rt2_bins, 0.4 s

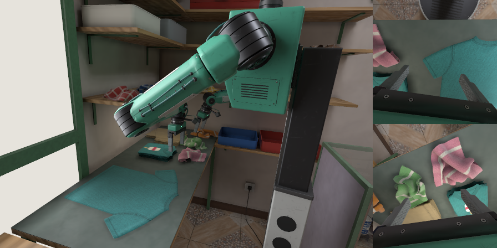R 436 -386 985, 26 -1 -97, 0 100 -1, 110. L 424 -57 979, 0 0 -100, 0 100 0, 110. Base. Camera -47 820 1387, 42 -87 -28, -89 -45 5

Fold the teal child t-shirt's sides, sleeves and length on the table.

0 127 128 128 128 128 128 0 127 128 128 128 128 128 0 138 160 161
